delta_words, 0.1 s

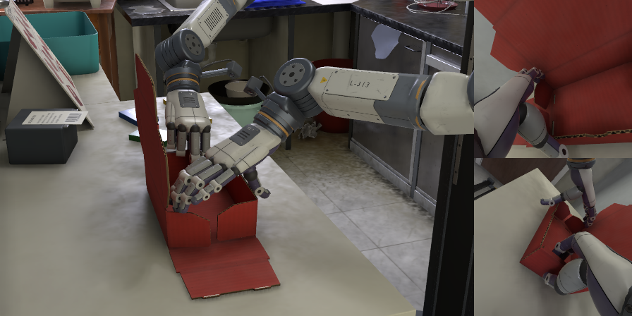R -79 498 1122, -7 98 -17, 27 -15 -95, 8, tips 15 33 124, 24 56 124, 6 56 123, -10 44 56, -22 41 51. L -28 486 952, -17 98 -7, 82 18 54, 96, tips 15 36 106, 21 -129 107, 3 -130 108, -13 -130 104, -30 -124 84. Base. Camera 1311, 0 39 92, 100 0 0

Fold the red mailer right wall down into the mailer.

R right 3 down 2 near 1 tipright 1 open 4t500498500i501503500m500503500r500500501l501500501 L down 6 tipaway 1 tipright 2t500500500i500500500m502504503r500500500l500499499 B500500500
